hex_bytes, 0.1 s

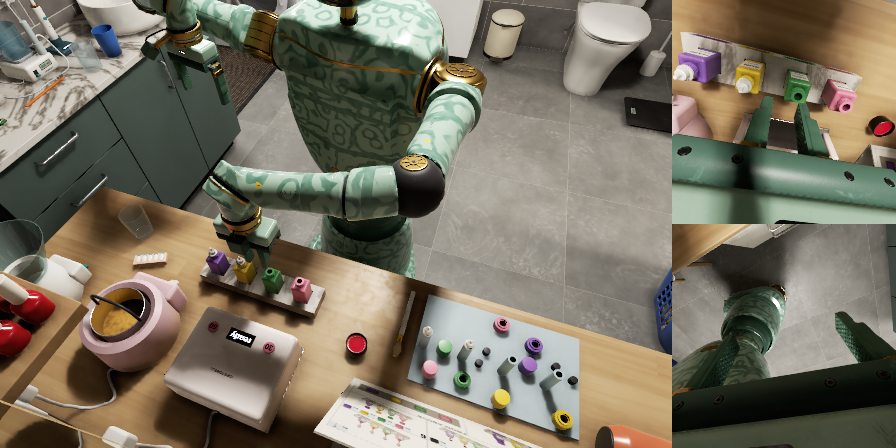R -326 521 809, 0 100 0, -84 0 54, 110. L -188 670 438, 0 100 -1, 94 0 -35, 26. Base. Camera 805, -3 79 61, 100 4 0

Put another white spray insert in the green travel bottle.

8008008008008008000007F1957801800800800C29800800800
